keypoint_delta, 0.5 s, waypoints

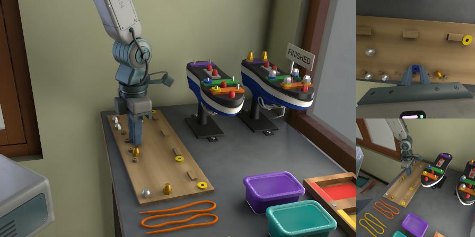R -94 448 790, 1 100 0, 46 0 -89, 18. Base. Camera 1229, 1 44 90, 100 -3 0

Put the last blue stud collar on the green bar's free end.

R501477500508501483491501516 B500500500
